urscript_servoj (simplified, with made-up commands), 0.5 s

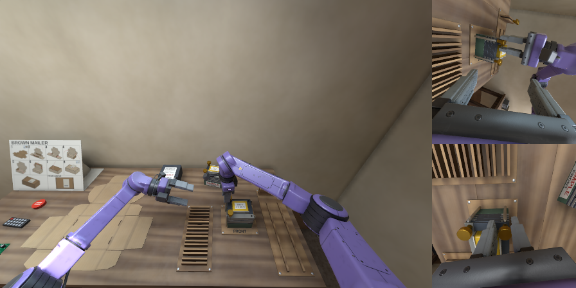R joints 69 28 108 79 32 117 -81, 570 -132 968, -2 -1 -100, 100 -1 -2, 28. L joints 53 33 126 75 100 85 -13, 552 41 1037, -16 -93 -34, -6 -34 94, 94. Torso joints 830. Base. Camera 137 -13 1566, 82 -13 -56, -16 -99 0
right: servoj([1.2120, 0.4884, 1.8923, 1.3733, 0.5552, 2.0446, -1.4219])
right: rq_move(179)
left: servoj([0.9222, 0.5756, 2.1967, 1.3070, 1.7448, 1.4772, -0.2335])
left: rq_move(0)
set_torso([0.830])
set_base([0.000, 0.000, 0.0000])

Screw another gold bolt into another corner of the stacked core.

right: servoj([1.2036, 0.5471, 1.8971, 1.4253, 0.5692, 2.0304, -1.4167])
right: rq_move(255)
left: servoj([0.9203, 0.5783, 2.1977, 1.3164, 1.7442, 1.4727, -0.2271])
set_base([0.000, 0.000, 0.0023])
